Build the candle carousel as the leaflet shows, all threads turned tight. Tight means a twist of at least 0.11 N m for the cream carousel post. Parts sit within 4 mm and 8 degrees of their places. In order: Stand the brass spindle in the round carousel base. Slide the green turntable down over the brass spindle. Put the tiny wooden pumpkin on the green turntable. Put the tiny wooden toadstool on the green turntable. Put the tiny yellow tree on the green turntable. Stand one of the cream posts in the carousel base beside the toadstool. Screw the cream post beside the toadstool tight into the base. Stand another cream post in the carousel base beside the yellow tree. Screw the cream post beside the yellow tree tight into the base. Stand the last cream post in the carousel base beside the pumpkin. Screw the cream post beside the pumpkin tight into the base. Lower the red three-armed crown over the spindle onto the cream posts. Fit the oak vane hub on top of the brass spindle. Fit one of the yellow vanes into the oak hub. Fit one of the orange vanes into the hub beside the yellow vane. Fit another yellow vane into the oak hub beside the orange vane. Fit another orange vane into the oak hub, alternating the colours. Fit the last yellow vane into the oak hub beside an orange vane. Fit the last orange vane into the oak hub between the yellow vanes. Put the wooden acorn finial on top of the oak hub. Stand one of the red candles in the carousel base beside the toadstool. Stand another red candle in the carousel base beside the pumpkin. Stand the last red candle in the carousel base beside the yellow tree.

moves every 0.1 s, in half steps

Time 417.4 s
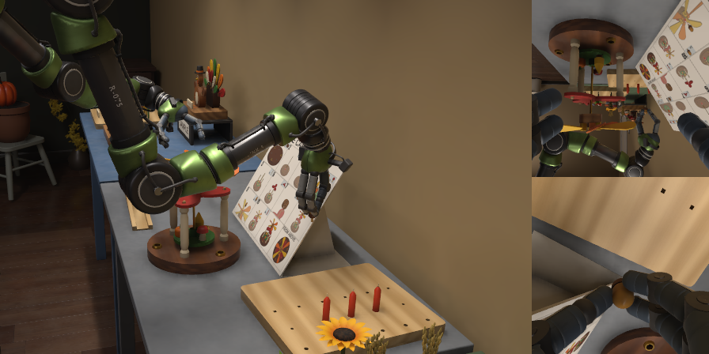C519 R528627564497600495444494417007t500487645i512510646m488511647e447600517 L445621678538551423592491539090t500554645i512447646m488447646e369575638

R405438552501470502500
R403440550500470500500
R402442551500470500500
R403446553501470502500
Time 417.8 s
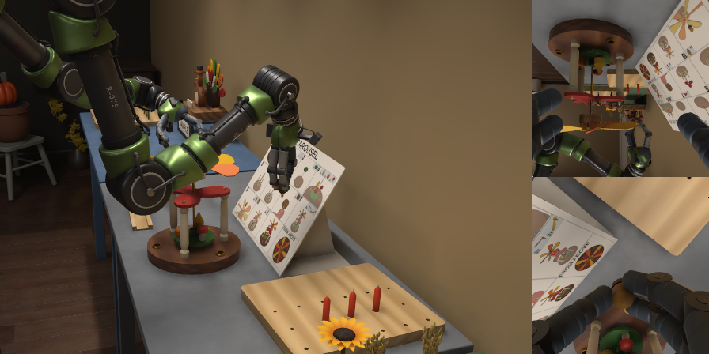C519 R511616573499600495460495409007t500487645i512510646m488511647e442601518 L445621678538551423592491539090t500554645i512447646m488447646e369575638

R401450554501468502500
R400454553501468502500
R397458555501466502500
R397464555501466502500
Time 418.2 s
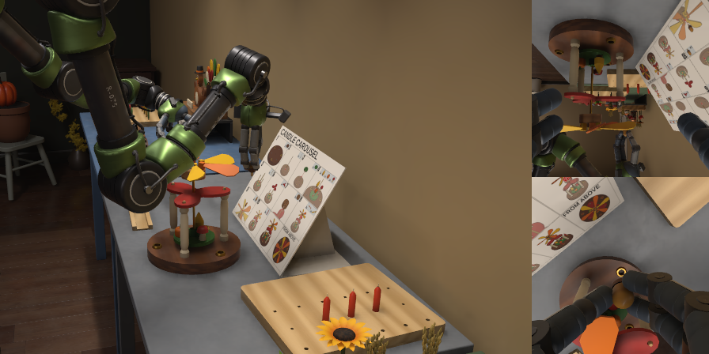C519 R493608583500600495479495402007t500487645i512510646m488511647e438601521 L445621678538551423592491539090t500554645i512447646m488447646e369575638

R395468556502466503500
R395476556502468503500
R395482556502468503500
R403492550502470503500
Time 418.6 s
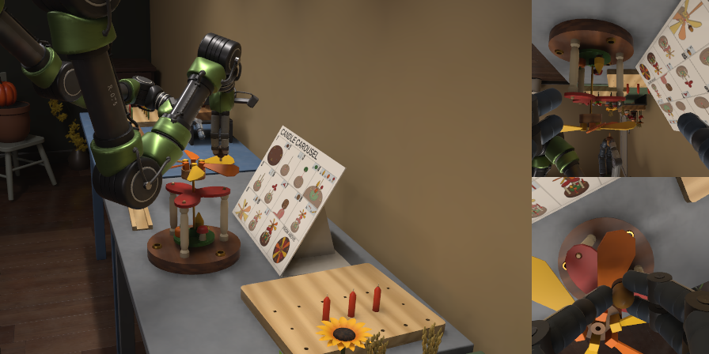C519 R475603594500600495500495400007t500487645i512510646m488511647e435601524 L444621678538551423592491539090t500554645i512447646m488447646e369575638

R414500545502474503500
R432512535502480503500
R450518525502486503500
R471516511
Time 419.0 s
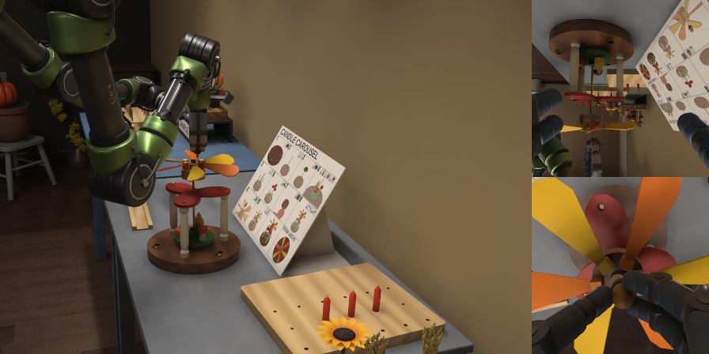C519 R461604601499600496514496401007t500487645i512510646m488511647e432601525 L444621678538551423592491539090t500554645i512447646m488447646e369575638

R488508504501496502500
hold
hold
hold
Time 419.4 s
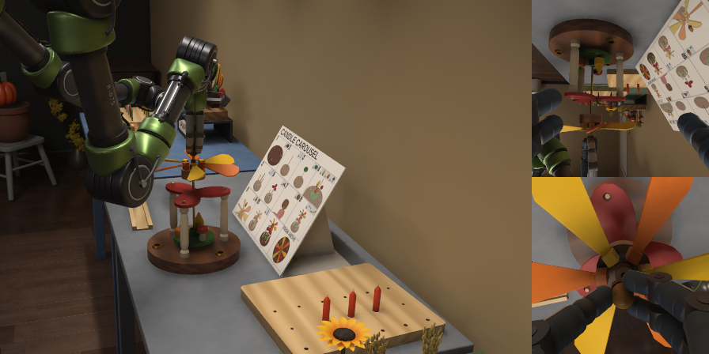C519 R460606602498600496515497401007t500487645i512510646m488511647e432601525 L444621678538551423592491539090t500554645i512447646m488447646e369575638

hold
hold
R501498494
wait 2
R500500497
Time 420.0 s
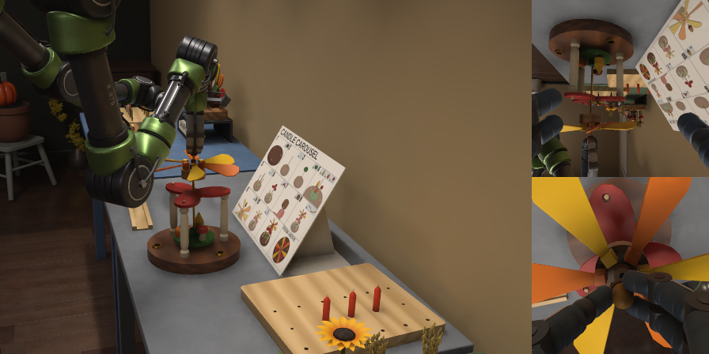C519 R460606602498600497515497401007t500487645i512510646m488511647e432601525 L444621678538551423592491539090t500554645i512447646m488447646e369575638

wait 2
R500502497
R499504496
R499508496497500500500
R498510497
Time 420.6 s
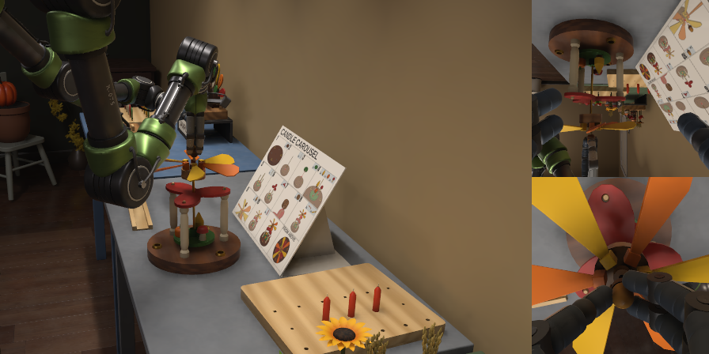C519 R460606602499600496515496401007t500487645i512510646m488511647e432601524 L444621678538551423592491539090t500554645i512447646m488447646e369575638

R499512498
R499512498
R499512496
R499510496
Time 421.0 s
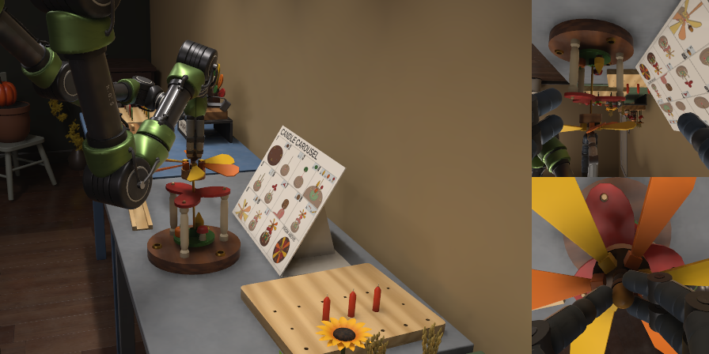C519 R460609602499600495515495401007t500487645i512510646m488511647e431601523 L444621678538551423592491539090t500554645i512447646m488447646e369575638

R499510496
R499510498
R499510498
hold
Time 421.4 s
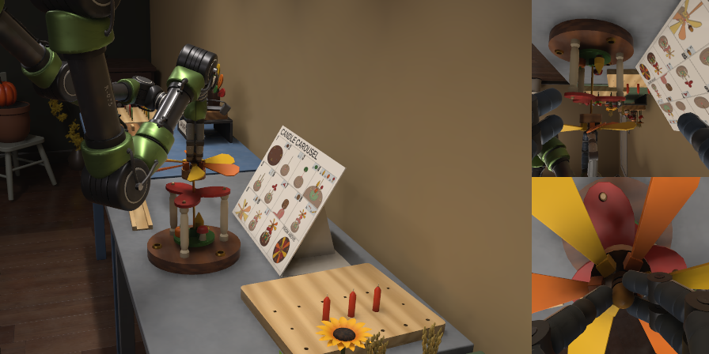C519 R460611602499600495515495401006t500487645i512510646m488511647e431602522 L444621678538551423592491539090t500554645i512447646m488447646e369575638

R499498498
hold
hold
hold
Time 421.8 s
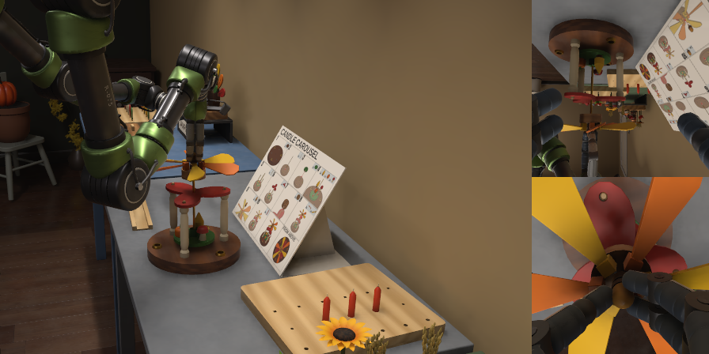C519 R460611602499600495515495401007t500487645i512510646m488511647e431602522 L444621678538551423592491539090t500554645i512447646m488447646e369574638

hold
hold
hold
hold
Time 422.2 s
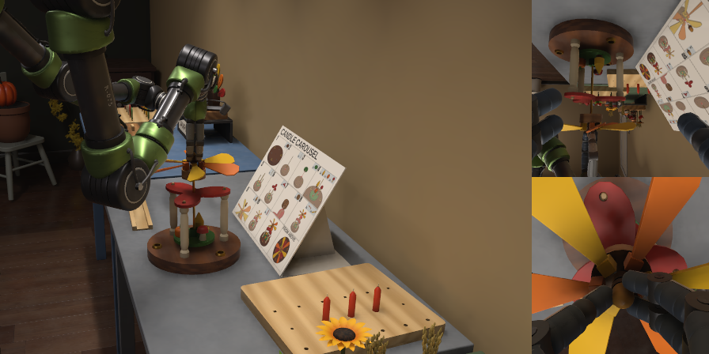C519 R460611602499600495515495401007t500487645i512510646m488511647e431602522 L444621678538551423592491539090t500554645i512447646m488447646e369575638

R499500496
R500502493502500499500
R500502490504500499500i500497499m500493497
R501502487506500498500
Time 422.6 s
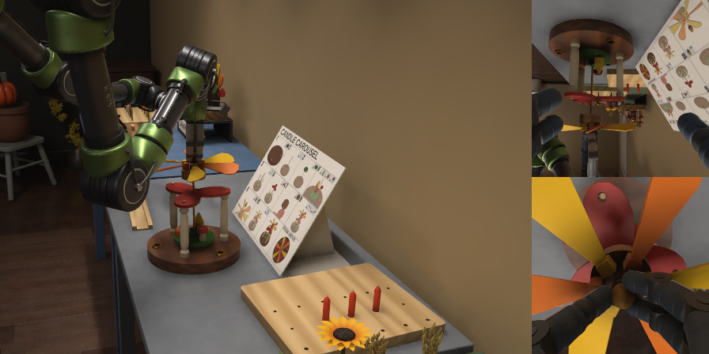C519 R460611601499600496515496401006t500487645i512510646m488511647e430602521 L444621678538551423592491539090t500554645i512447646m488447646e369575638

R501502487
R500500493503500498500
hold
R498500501
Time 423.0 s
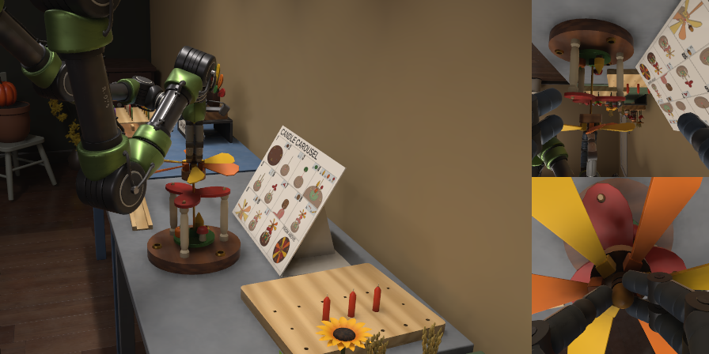C519 R460611600500600499515499401006t500487645i512510646m488510646e429602519 L444621678538551423592491539090t500554645i512447646m488447646e369574639

R500500503
hold
R499502498
R499502496500494500500
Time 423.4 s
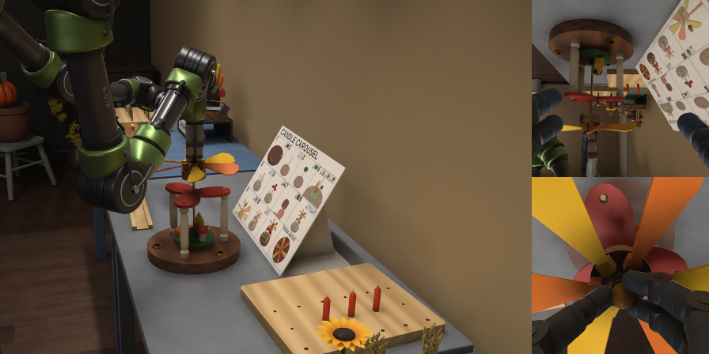C519 R460611601500600499515499401006t500487645i512510646m488510646e429602520 L444621678538551423592491539090t500554645i512447646m488447646e369574639

R499502496500488500500
R500502497500484500500
R500502497500484500500
R500502497500484500500
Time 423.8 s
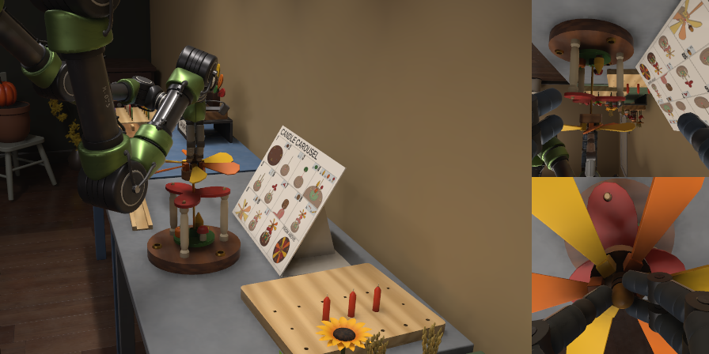C519 R460611601500600499523498403006t500487645i512510646m488510646e430602520 L444621678538551423592491539090t500554645i512447646m488447646e369574639

R499502498500484500500
R499502498500482500500
R499502496500482500500
R499502496500482500500
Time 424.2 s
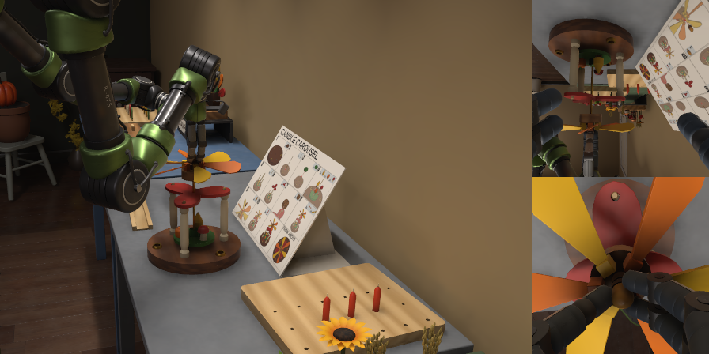C519 R460611601501600499533498406006t500487645i512510646m488510646e431602521 L444621678538551423592491539090t500554645i512447646m488447646e369574639

R499502496500484500500
hold
R499502498500494500500
hold
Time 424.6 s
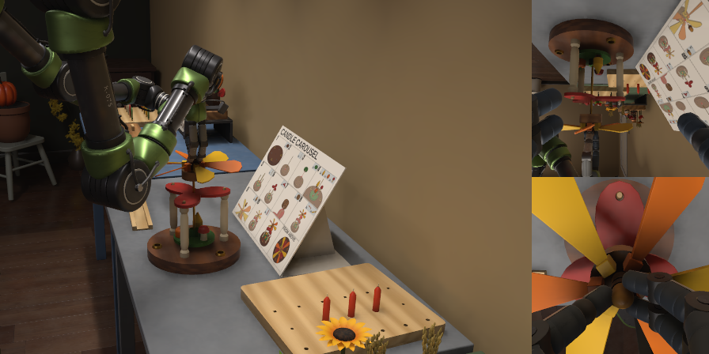C519 R460611600501600499540498408006t500487645i512510646m488510646e431602522 L444621678538551423592491539090t500554645i512447646m488447646e369574639

hold
hold
R500502497
hold
hold
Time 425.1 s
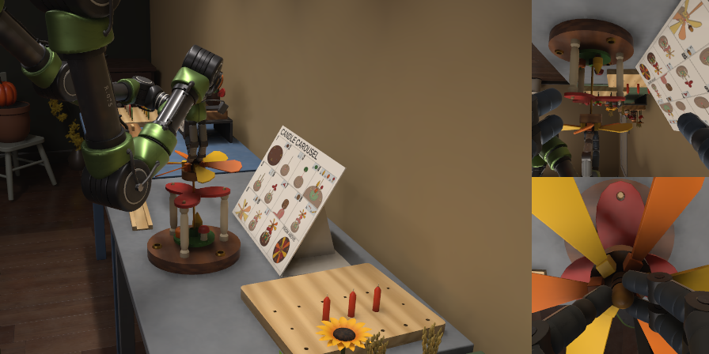C519 R460611601501600499541498409006t500487645i512510646m488510646e431602522 L444621678538551423592491539090t500554645i512447646m488447646e369574639

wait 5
R500502497500504500500
R500502497500508500500
R499502498500512500500
R499502498500514500500
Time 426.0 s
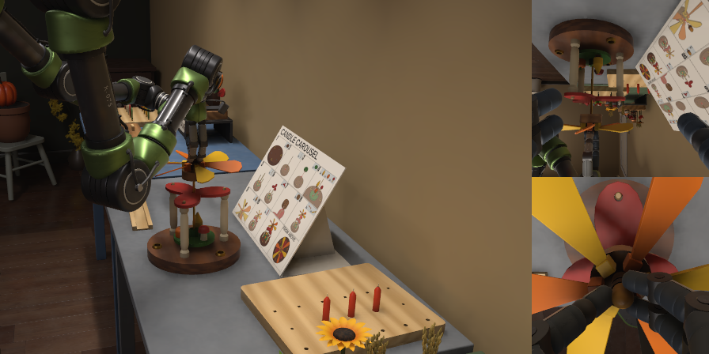C519 R460611601501600498537498407006t500487645i512510646m488510646e431602522 L444621678538551423592491539090t500554645i512447646m488447646e369574639

hold
R499502496500506500500
hold
hold
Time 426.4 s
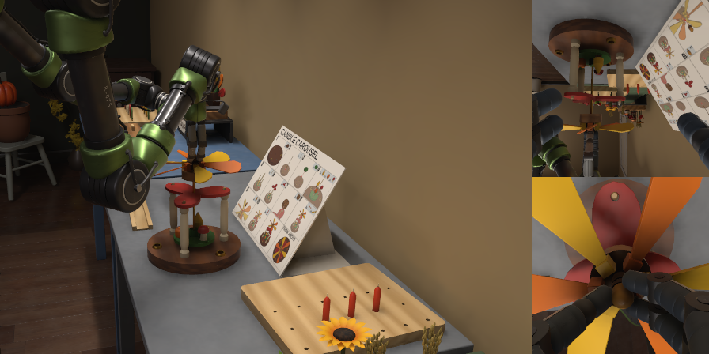C519 R460611601501600498533498405006t500487645i512510646m488510646e431602521 L444621678538551423592491539090t500554645i512447646m488447646e369574639

hold
hold
R500502497500500503500
hold
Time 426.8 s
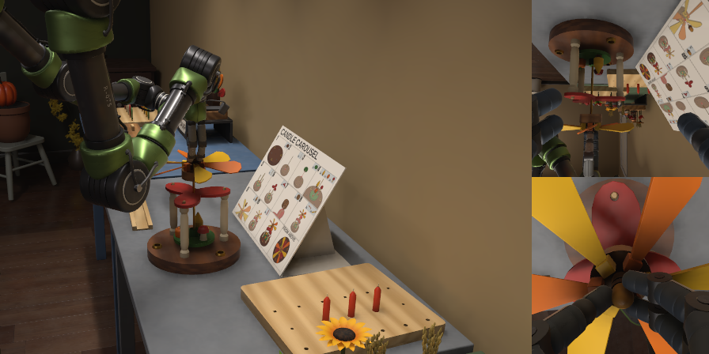C519 R460611600500600498532498405006t500487645i512510646m488510646e431602521 L444621678538551423592491539090t500554645i512447646m488447646e369574639

hold
hold
Rt500503499i500499500m500497499
Rt500499500i500499500m500499500
Rt500498500i500502500m500502500
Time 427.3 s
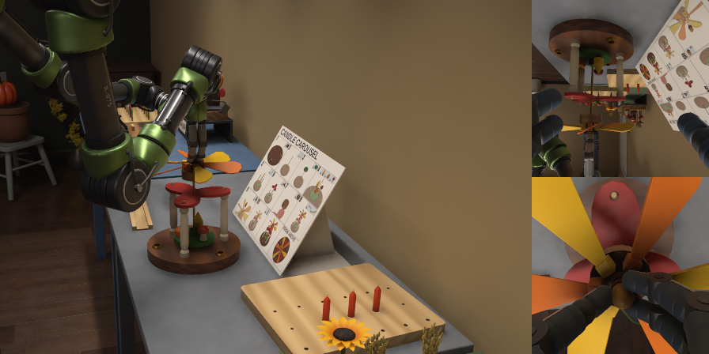C519 R460611600500600498532498405007t500486645i512510646m488511646e431602521 L444621678538551423592491539090t500554645i512447646m488447646e369574639

Rt500497500i500503500m500503500
Rt500496500i500505500m500505500
Rt500491500i500511500m500511500
Rt500487501i500514501m500514501
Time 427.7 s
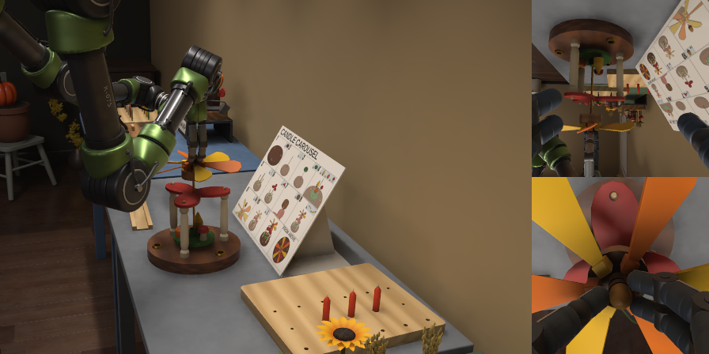C519 R460611600500600498532498405017t500482644i512516645m488516646e431602521 L444621678538551423592491539090t500554645i512447646m488447646e369574639

Rt500487501i500514501m500514501
Rt500489501i500508501m500507501
Ri500501500m500501500
R499490498i500498500m500498500
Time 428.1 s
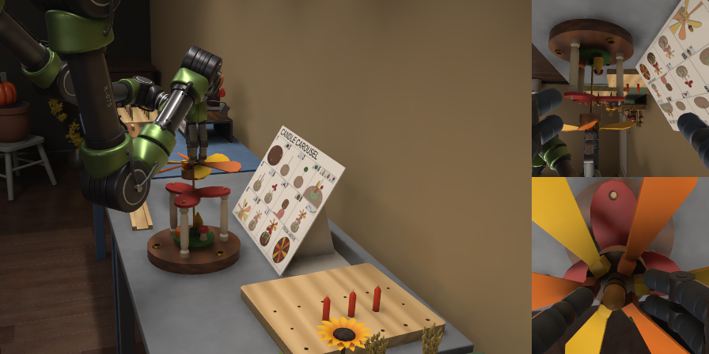C519 R460611600499600498532498405039t500469645i512526646m488526647e431602521 L444621678538551423592491539090t500554645i512447646m488447646e369574638

R499472498t500499501
R499454498t500504500
R500446500t500506500m500499500
R511454495502502496500i500498500m500498500
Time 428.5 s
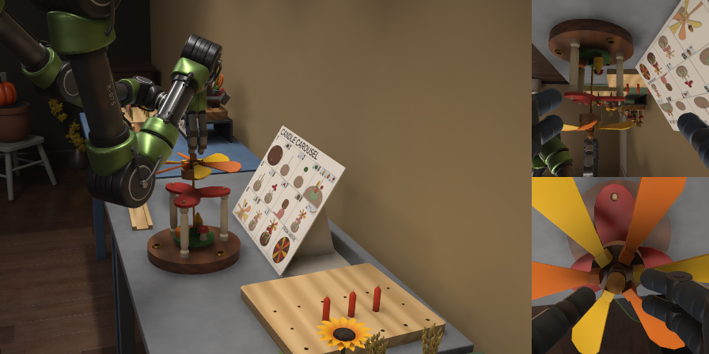C519 R460604601500600498532498405034t500473646i512524646m488524647e433601525 L444621678538551423592491539090t500554645i512447646m488447646e369575638

R531472485507506493500t500505500
R558494474511510488500t500503499i500497499m500497499
R583514462516514481500t500503500i500499500m500499500
R600526455519516475500t500503499i500498500m500497499
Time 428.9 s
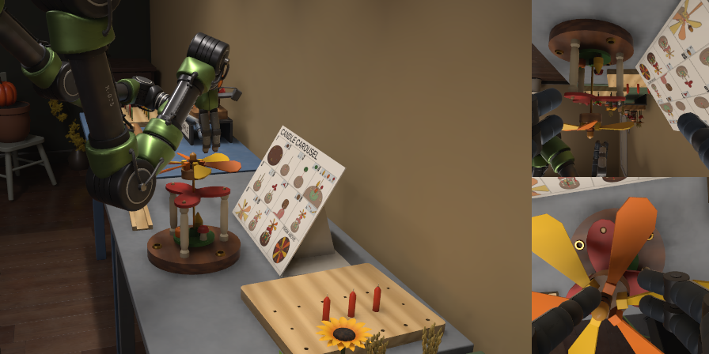C519 R471603597508600506526503404028t500477645i512522646m488522646e433601522 L444621678538551423592491539090t500554645i512447646m488447646e369575638

R605534448518518470500t500499500i500501500m500501500
R605538444515518470500t500500501
R602540441514518468500t500499501m500501501
R600544437512518468500
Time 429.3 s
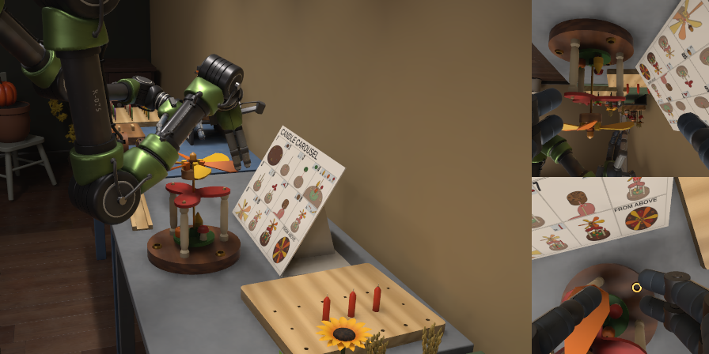C519 R491610587527595513517509402029t500476646i512522646m488522647e428603511 L444621678538551423592491539090t500554645i512447646m488447646e369575638

R597546437510518466500i500500501
R593552435508518465500
R591556434508518465500
R588562434506518464500
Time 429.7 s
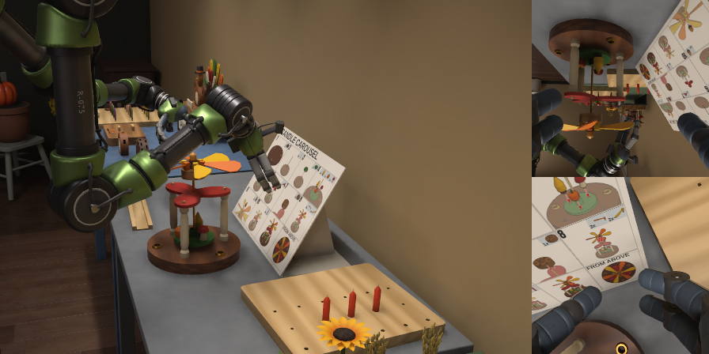C519 R508619576547587514508512401029t500476646i512522647m488522647e420604503 L444621678538551423592491539090t500554645i512447646m488447646e369574639

R585566433506518464500
R580572437504518463500
R577578439504518463500
R575584443504520463500
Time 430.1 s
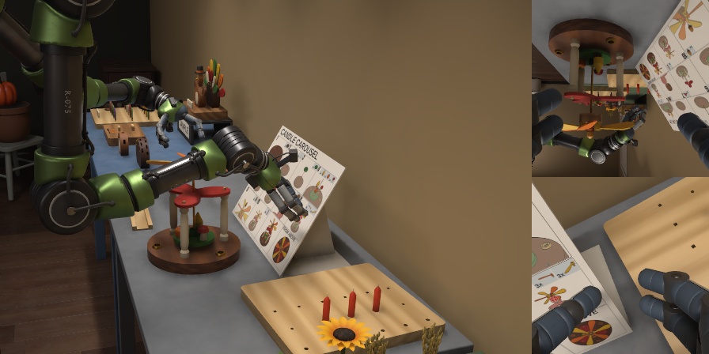C519 R524632565566574510500514401029t500476646i512522647m488522647e412603499 L444621678538551423592491539090t500554645i512447646m488447646e369574639

R572586445505524462500
R568586447504528463500
R564582448502530464500
R561572450502534467500
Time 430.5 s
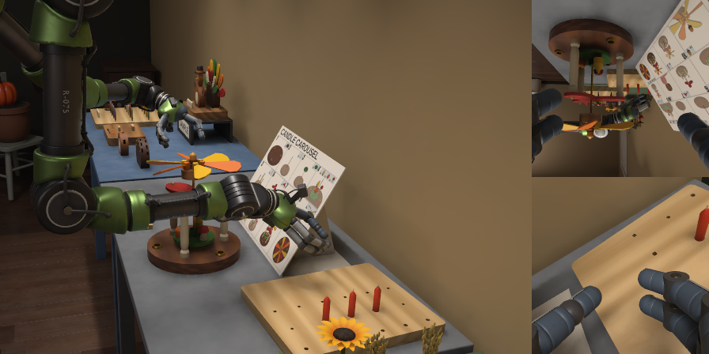C519 R537646555582558499487518403029t500476646i512522647m488522647e412603500 L444621678538551423592491539090t500554645i512447646m488447646e369574639

R557564453499536471500
R554552455497538475500
R548546454493540480500
R544536455491542484500
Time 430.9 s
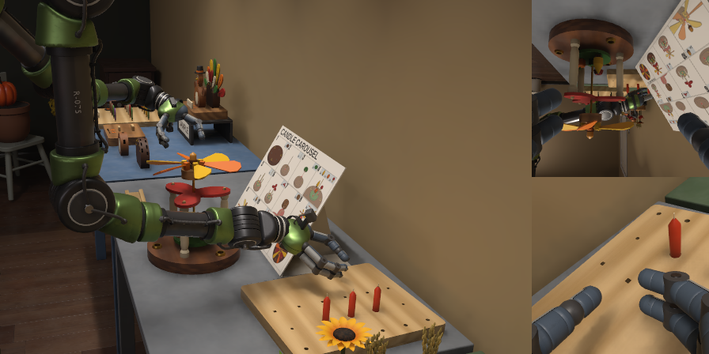C519 R547655547587545479467520408029t500476646i512522647m488522647e419604504 L445621678538551423592491539090t500554645i512447646m488447646e369574639

R538530454489544488500
R533522457487544492500
R530516462485542496500
R526506467484542499500
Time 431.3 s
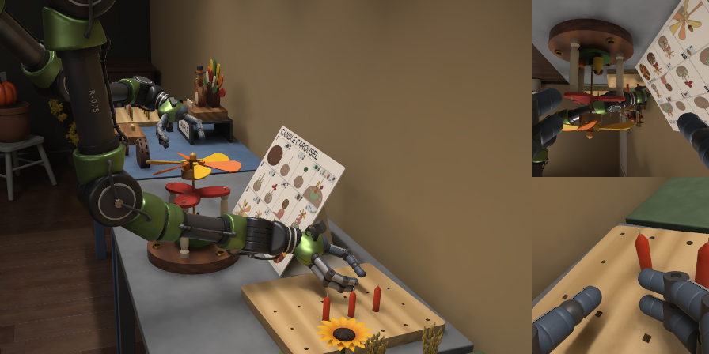C519 R553659539580537453444514418029t500476646i512522647m488522647e430603510 L445621678538551423592491539090t500554645i512447646m488447646e369574638

R521500473483542504500
R517494479484542509500
R516490481484540511500
R512488486486532512500
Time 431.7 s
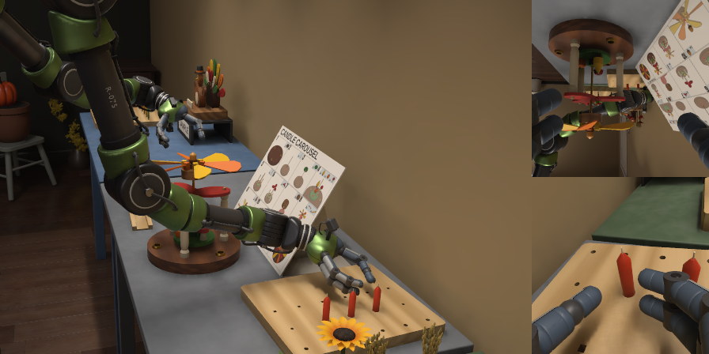C519 R556658535563535431425504434029t500476646i512522647m488522647e441601518 L445621678538551423592491539090t500554645i512447646m488447646e369575638

hold
hold
R499498498500502500500
R499496498
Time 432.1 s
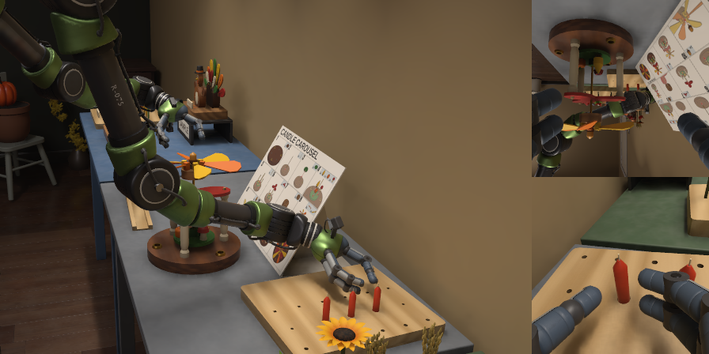C519 R556658534558534426422500438029t500476646i512522647m488522647e445599521 L444621678538551423592491539090t500554645i512447646m488447646e369575638

hold
R504502492
R513510481
R521516471
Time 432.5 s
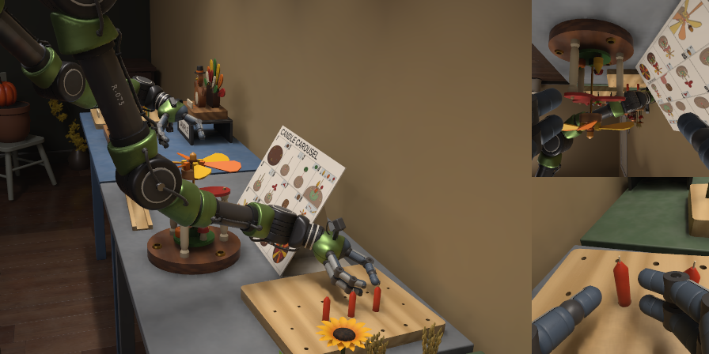C519 R558659532558534426422500438029t500476646i512522647m488522647e446599521 L444621678538551423592491539090t500554645i512447646m488447646e369575638

R522518468
R519516472
R516512477
R511508485
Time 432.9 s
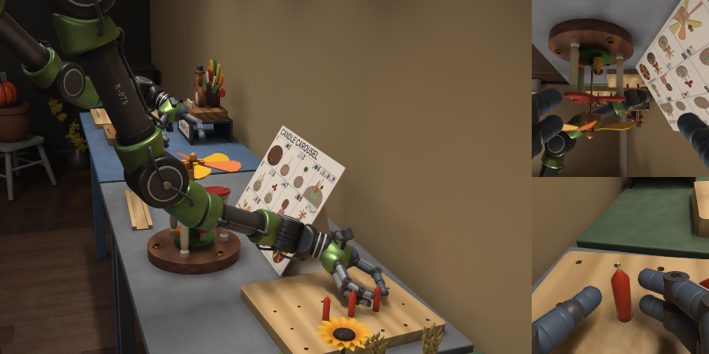C519 R561662528558534426422500438029t500476646i512522647m488522647e450598521 L445621678538551423592491539090t500554645i512447646m488447646e369575638

hold
R499500496
hold
Rt500506500i500494500m500494500
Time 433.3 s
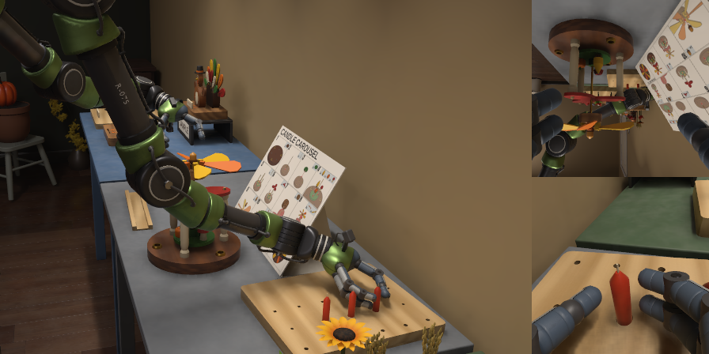C519 R562662527558534426422500438028t500477646i512522647m488522647e451598521 L445621678538551423592491539090t500554645i512447646m488447646e369575638

hold
Rt500506500i500494500m500494500
Rt500506500i500494500m500494500
Rt500506500i500494500m500494500
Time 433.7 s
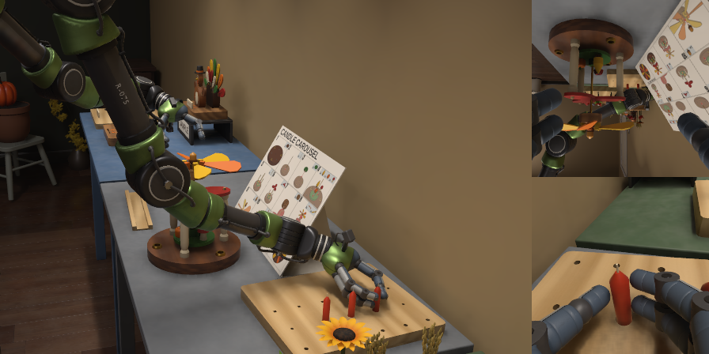C519 R562662527558534426422500438014t500484646i512515647m488515647e451598521 L445621678538551423592491539090t500554645i512447646m488447646e369575638

Rt500506500i500494500m500494500
Rt500501499i500494499m500498499
Rt500504499i500497499m500496499
Rt500509496i500495497m500493497
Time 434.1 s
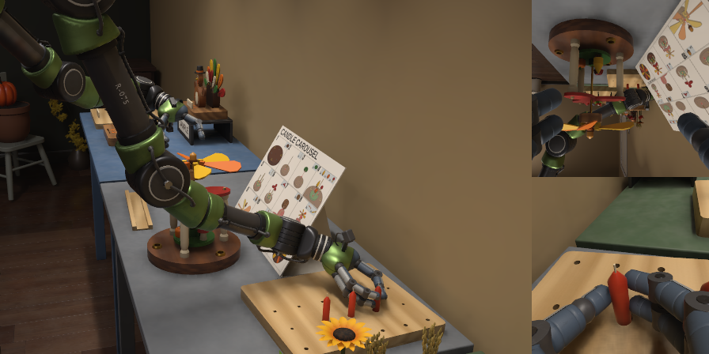C519 R562662527558534426422500438010t500485646i512512647m488513647e451598521 L445621678538551423592491539090t500554645i512447646m488447646e369575638

Rt500514494i500492496m500489496
Rt500515493i500490496m500488495
hold
Rt500513495
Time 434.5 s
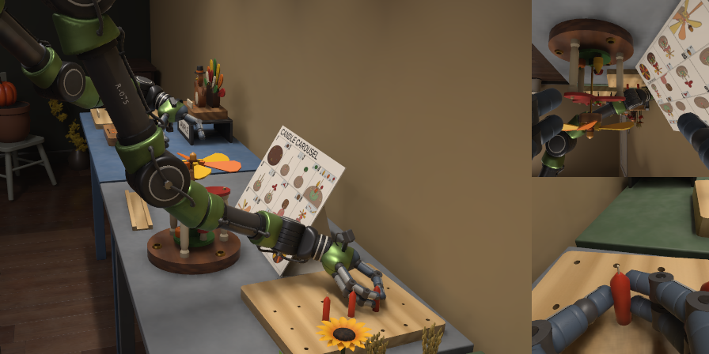C519 R562662527558535426422500438007t500488645i512512647m488513647e451598521 L445621678538551423592491539090t500554645i512447646m488447646e369575638

hold
hold
R500488500
R500476500
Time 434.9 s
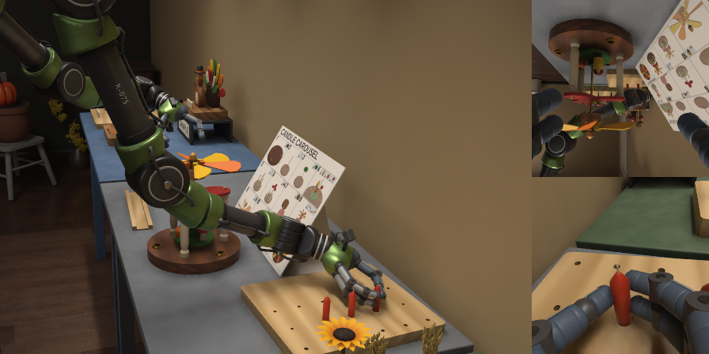C519 R562661527558534426422500438007t500488645i512511647m488513647e450598521 L445621678538551423592491539090t500554645i512447646m488447646e369575638

R499468498
R497468500500498500500
R497472502500490500500
R494476509500480500500
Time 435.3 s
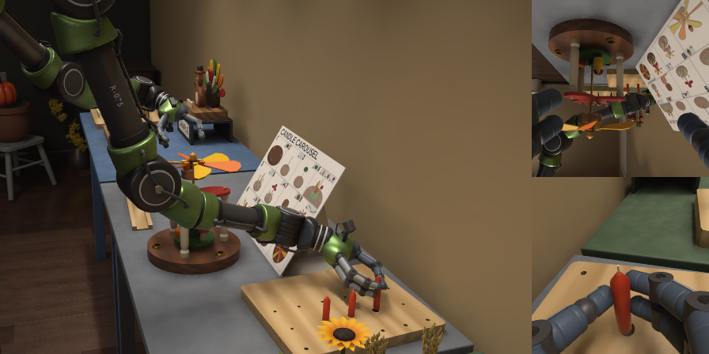C519 R562656527561535429424500435007t500488645i512512647m488513647e447599519 L445621678538551423592491539090t500554645i512447646m488447646e369575638

R488482514500468497500
R485488520500460497500
R482490523500456497500
R478492525502454499500
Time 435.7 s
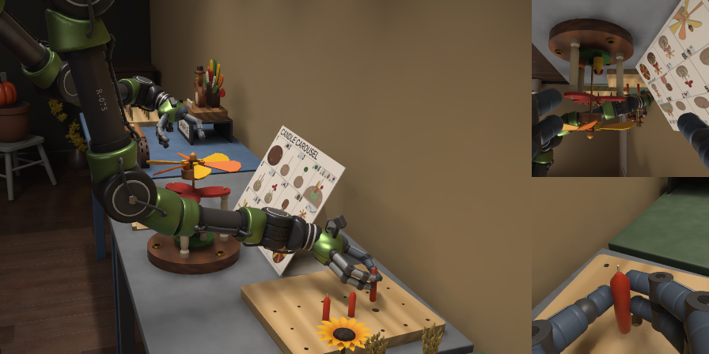C519 R560654532576534445441501419007t500488645i512512647m488513647e436602512 L444621678538551423592491539090t500554645i512447646m488447646e369575638

R475492527502454499500
R469492529502454499500
R466490531500454497500
R462490534502454499500
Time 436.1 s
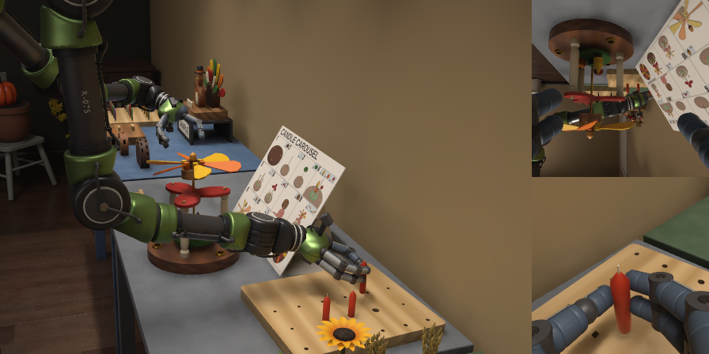C519 R555653538589534470467502406007t500488645i512512647m488513647e426604507 L445621678538551423592491539090t500554645i512447646m488447646e369574639

R460490533502454499500
R456492535502454499500
R452494536503452500500
R450494537503452500500
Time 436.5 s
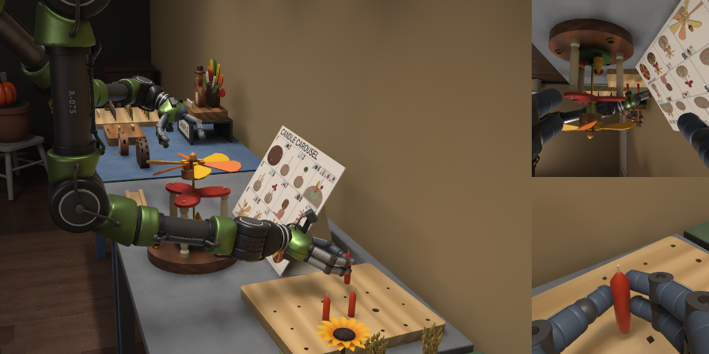C519 R547652545594535497495503400007t500488645i512512647m488513647e418604503 L444621678538551423592491539090t500554645i512447646m488447646e369574639

R448498537504454502500
R445498536504454502500
R442500536504454502500
R439502535504454502500
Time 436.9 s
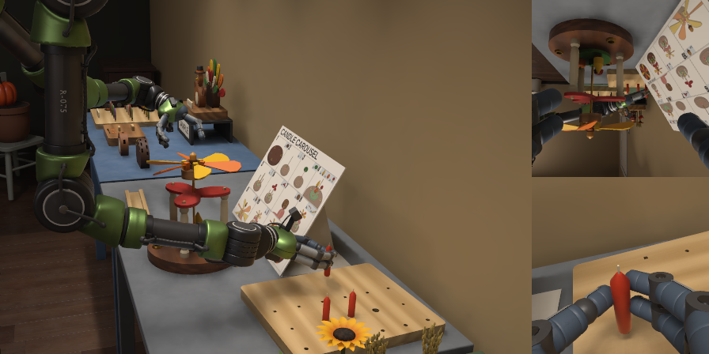C519 R537652553590536524524506403007t500488645i512512647m488513647e412603502 L444621678538551423592491539090t500554645i512447646m488447646e369574639

R438502536505454504500
R438500536505454504500
R436500537505454504500
R435502536505454504500
